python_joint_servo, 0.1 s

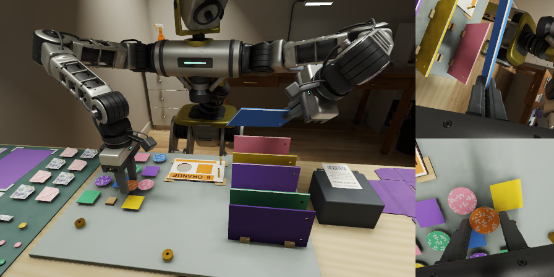R joints 107 27 -118 95 104 -70 -31, 461 -110 46, 0 0 -100, 100 4 0, 43. L joints 121 61 -117 91 -36 110 -35, 336 282 207, -58 -38 -72, -71 -19 67, 3. Torso joints 328. Base. Camera 896 184 445, -85 -16 -49, -17 98 -2
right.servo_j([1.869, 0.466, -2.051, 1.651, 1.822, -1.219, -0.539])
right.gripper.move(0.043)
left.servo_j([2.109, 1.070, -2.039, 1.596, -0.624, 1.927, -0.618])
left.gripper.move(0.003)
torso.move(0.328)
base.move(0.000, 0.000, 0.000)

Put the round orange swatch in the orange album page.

right.servo_j([1.901, 0.410, -2.057, 1.763, 1.822, -1.182, -0.386])
right.gripper.move(0.035)
left.servo_j([2.111, 1.070, -2.038, 1.596, -0.623, 1.928, -0.617])
left.gripper.move(0.000)
torso.move(0.327)
